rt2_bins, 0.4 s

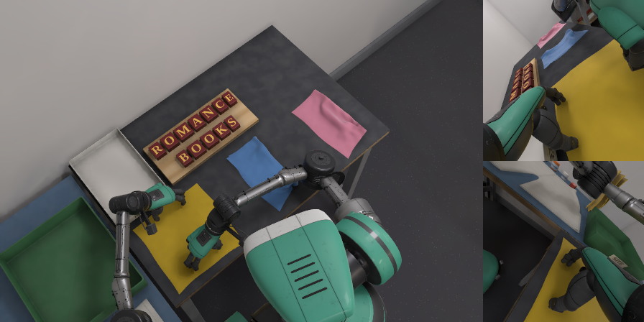R 409 119 14, -1 1 -100, 1 100 1, 76, tips 15 1 124, 23 92 126, 6 92 125, -10 40 66, -21 39 59. L 603 117 14, 0 -1 -100, 1 100 -1, 77, tips 15 0 124, 23 -92 125, 6 -92 125, -10 -40 66, -22 -39 60. Base. Camera -12 260 1520, 36 -25 -90, -64 -77 -4

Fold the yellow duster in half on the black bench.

0 128 130 130 128 128 128 53 128 128 128 128 128 128 128 128 128 128 128 128 128 128 128 128 128 128 128 128 128 55 129 127 128 128 128 128 128 128 128 128 128 128 128 128 128 128 128 128
